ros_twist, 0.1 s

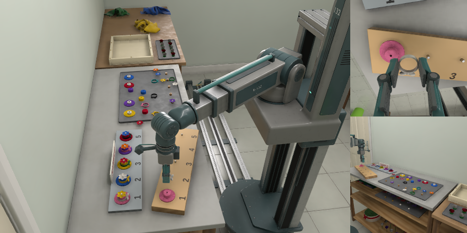R 538 271 100, 0 -1 -100, -14 -99 1, 35. Base. Camera 602 1054 944, -10 -80 -59, -99 13 0

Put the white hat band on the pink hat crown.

twist: {linear: {x: 0.010, y: 0.086, z: -0.002}, angular: {x: 0.03, y: -0.01, z: -0.10}}
gripper: {position: 0.000}
cmd_vel: {linear: {x: 0.000, y: 0.000}, angular: {z: 0.00}}
